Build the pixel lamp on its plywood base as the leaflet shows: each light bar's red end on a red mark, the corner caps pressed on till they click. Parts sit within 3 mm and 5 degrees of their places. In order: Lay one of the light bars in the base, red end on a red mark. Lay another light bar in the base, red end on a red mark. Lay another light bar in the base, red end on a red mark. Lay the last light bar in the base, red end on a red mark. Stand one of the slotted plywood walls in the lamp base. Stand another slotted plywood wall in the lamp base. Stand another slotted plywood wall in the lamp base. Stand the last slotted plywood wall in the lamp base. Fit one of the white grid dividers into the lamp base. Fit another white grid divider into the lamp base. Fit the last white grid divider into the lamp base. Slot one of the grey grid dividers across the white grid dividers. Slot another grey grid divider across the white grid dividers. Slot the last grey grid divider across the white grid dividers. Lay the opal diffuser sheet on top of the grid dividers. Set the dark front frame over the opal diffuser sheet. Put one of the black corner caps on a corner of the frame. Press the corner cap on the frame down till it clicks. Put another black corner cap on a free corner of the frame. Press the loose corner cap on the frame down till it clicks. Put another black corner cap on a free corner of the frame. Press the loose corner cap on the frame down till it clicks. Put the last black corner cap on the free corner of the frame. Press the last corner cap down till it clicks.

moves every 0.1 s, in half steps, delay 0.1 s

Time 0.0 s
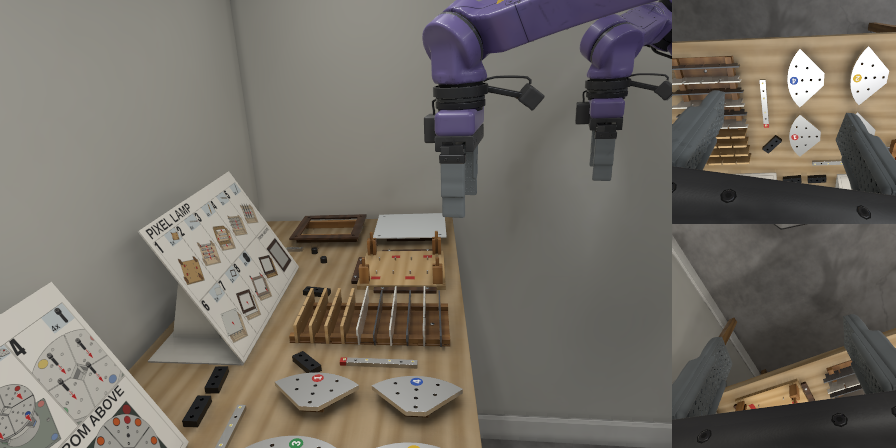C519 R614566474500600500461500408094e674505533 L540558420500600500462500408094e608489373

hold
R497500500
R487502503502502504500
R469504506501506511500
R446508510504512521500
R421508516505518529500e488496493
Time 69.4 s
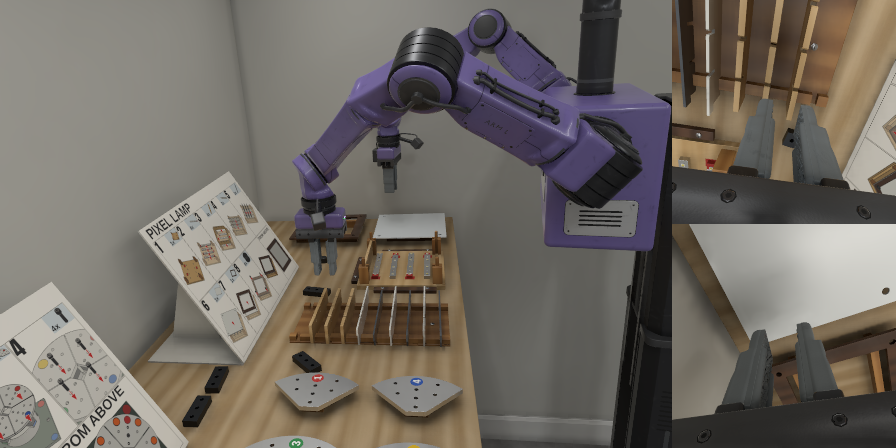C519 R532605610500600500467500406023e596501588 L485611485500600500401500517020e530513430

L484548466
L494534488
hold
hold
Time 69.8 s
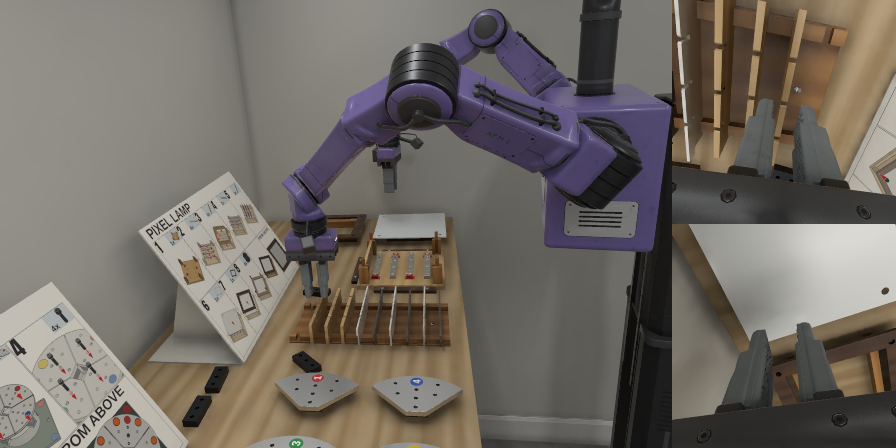C519 R532605610500600500467500406023e597501587 L481619477500600500401500517020e528518426

hold
hold
L500500500
L500510500
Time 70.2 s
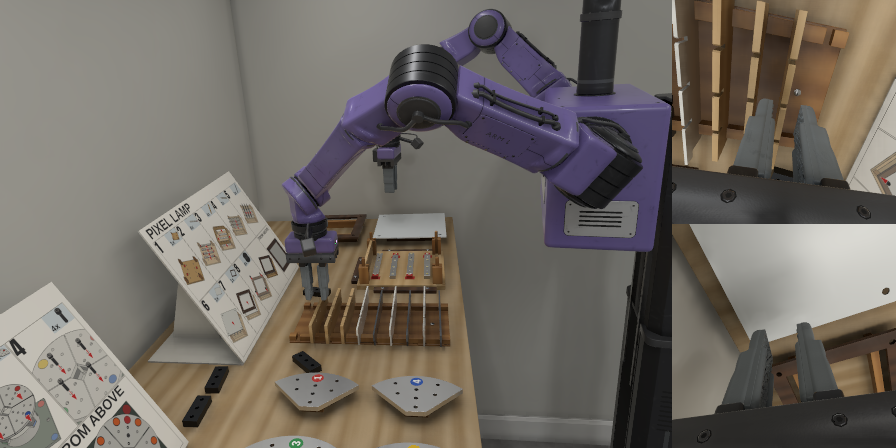C519 R532605610500600500467500406023e597501587 L481619477500600500401500517020e528518426

L500528500
L501542498
L500546500
L500538500
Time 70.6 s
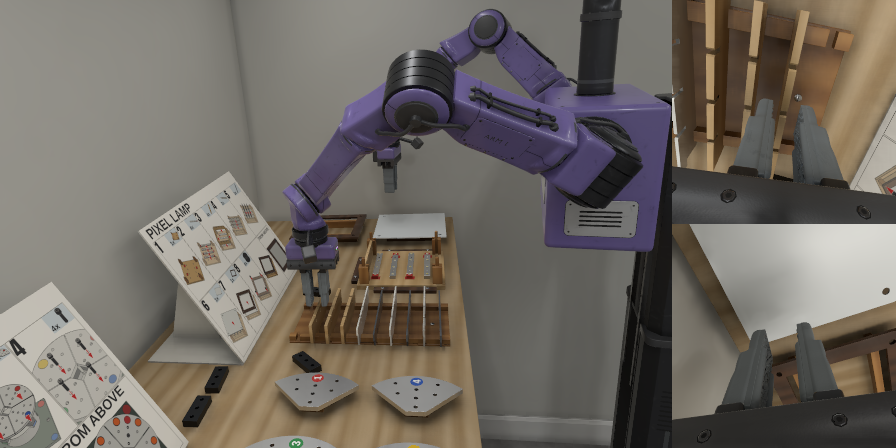C519 R532605610500600500467500406023e597501587 L481624477500600500401500517020e527519427

hold
hold
hold
hold
L500500500501500498480
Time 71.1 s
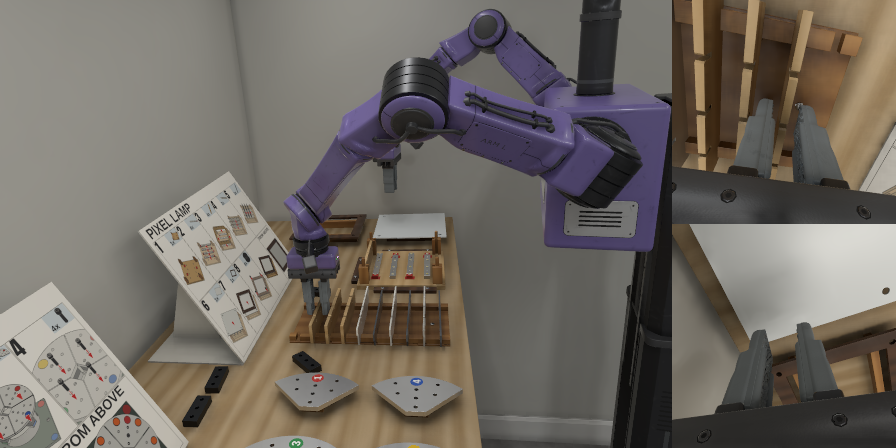C519 R532605610500600500467500406023e597501587 L481628477500600500401500517020e526522428

hold
hold
hold
hold
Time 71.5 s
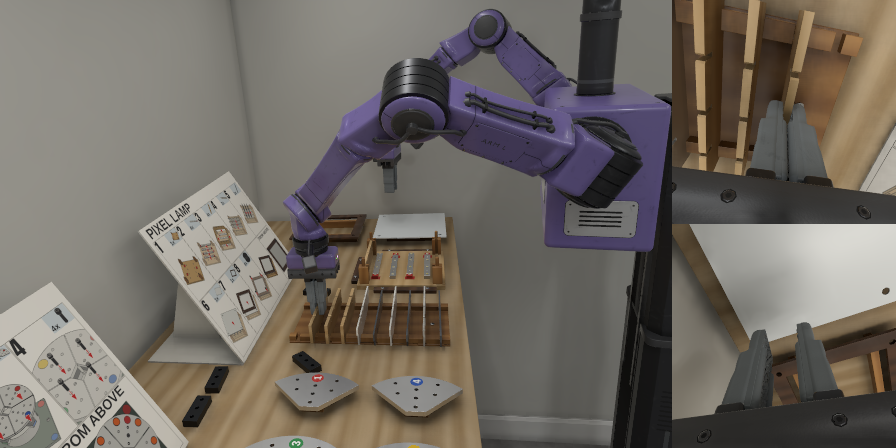C519 R532605610500600500467500406023e597501587 L481627477501600500401501517005e526522428

hold
L500480500
L500456500
L500418500
L505392507499504502500e529450477
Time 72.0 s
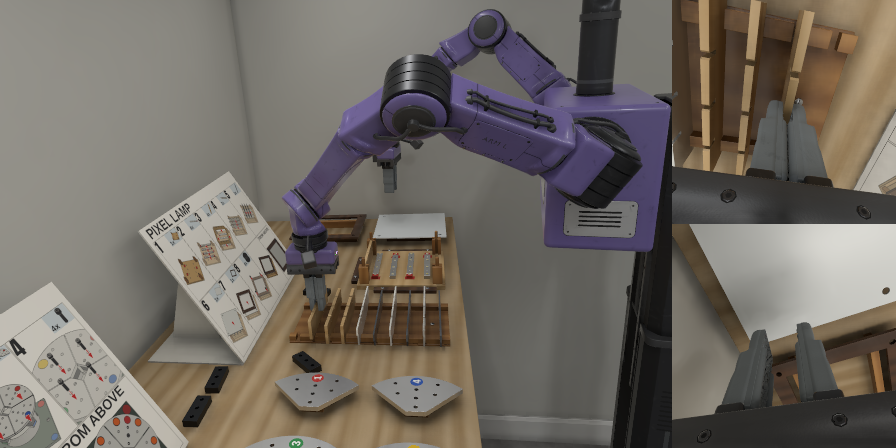C519 R532605610500600500467500406023e597501587 L481624477501600500401501517005e526521427

L521388528499516502500
L540402555500532500500
L560438585500550500500
L571468606500562500500
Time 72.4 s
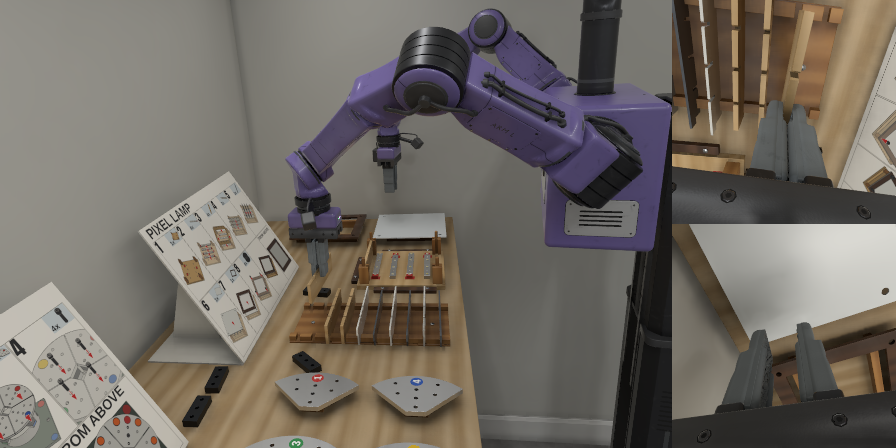C519 R532605610500600500467500406023e596501588 L485607482500600500404500527005e531513425

L580492618500568500500
L583500621500570500500
L583500621501570498500e493514566
L584500619501570498500e493518569
